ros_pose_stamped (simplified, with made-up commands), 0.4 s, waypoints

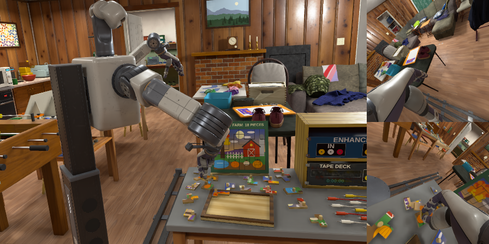R 337 -226 67, 0 1 -100, 33 95 1, 2, tips 15 38 124, 24 54 126, 6 57 125, -10 42 59, -22 41 53. L 551 296 446, 0 0 -100, -100 0 0, 96, tips 15 12 123, 21 -106 124, 4 -106 125, -13 -107 122, -28 -104 102. Base. Camera -388 -1172 611, 54 80 -25, 82 -57 -6
right_pose: {position: {x: 0.3371, y: -0.2264, z: 0.0671}, orientation: {x: -0.165, y: -0.986, z: -0.006, w: 0.001}}
right_gripper: {position: 0.0025}
right_thumb: {thumb_x: 0.0151, thumb_y: 0.0384, thumb_z: 0.1244}
right_index: {index_x: 0.0242, index_y: 0.0544, index_z: 0.1257}
right_middle: {middle_x: 0.0064, middle_y: 0.0572, middle_z: 0.1254}
right_ring: {ring_x: -0.0099, ring_y: 0.0417, ring_z: 0.0586}
right_little: {little_x: -0.0218, little_y: 0.0412, little_z: 0.0533}
left_pose: {position: {x: 0.5507, y: 0.2956, z: 0.4463}, orientation: {x: 0.707, y: -0.707, z: 0.000, w: 0.000}}
left_gripper: {position: 0.0960}
left_thumb: {thumb_x: 0.0151, thumb_y: 0.0120, thumb_z: 0.1231}
left_index: {index_x: 0.0211, index_y: -0.1057, index_z: 0.1242}
left_middle: {middle_x: 0.0040, middle_y: -0.1062, middle_z: 0.1253}
left_ring: {ring_x: -0.0125, ring_y: -0.1069, ring_z: 0.1215}
left_little: {little_x: -0.0281, little_y: -0.1044, little_z: 0.1022}
base: {forward: 0.0000, left: 0.0000, turn_left: 0.000}

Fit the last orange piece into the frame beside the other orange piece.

right_pose: {position: {x: 0.3245, y: -0.2993, z: 0.0672}, orientation: {x: -0.012, y: -1.000, z: -0.012, w: 0.004}}
right_gripper: {position: 0.0000}
right_thumb: {thumb_x: 0.0159, thumb_y: 0.0452, thumb_z: 0.1225}
right_index: {index_x: 0.0232, index_y: 0.0504, index_z: 0.1237}
right_middle: {middle_x: 0.0063, middle_y: 0.0536, middle_z: 0.1240}
right_ring: {ring_x: -0.0099, ring_y: 0.0419, ring_z: 0.0581}
right_little: {little_x: -0.0216, little_y: 0.0414, little_z: 0.0522}
left_pose: {position: {x: 0.5506, y: 0.2956, z: 0.4464}, orientation: {x: 0.707, y: -0.707, z: 0.000, w: 0.000}}
base: {forward: -0.0001, left: 0.0000, turn_left: 0.000}
